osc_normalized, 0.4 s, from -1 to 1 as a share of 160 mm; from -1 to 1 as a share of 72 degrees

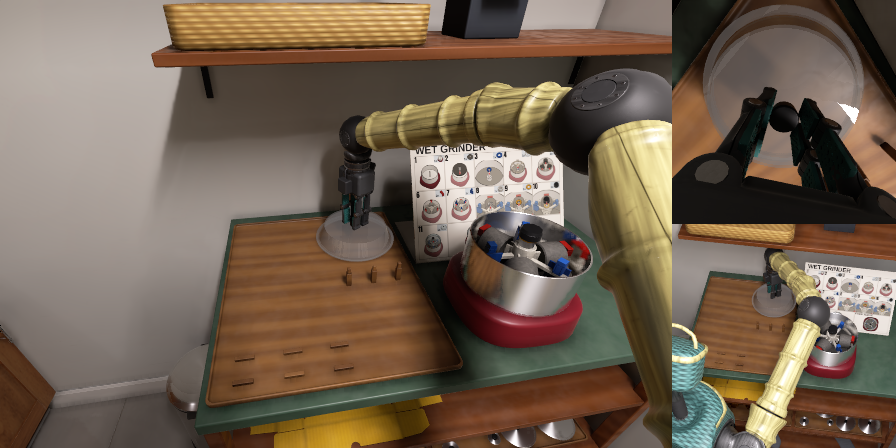R 892 63 75, 0 -1 -100, -68 -73 0, 28. Base. Head 8 34. Camera 138 12 567, 82 11 -56, 14 -99 0

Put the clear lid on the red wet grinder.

[0.002, -0.002, 0.115, 0.000, 0.000, 0.000, 1.00, 0.000, 0.000, 0.000, 0.000, 0.000]
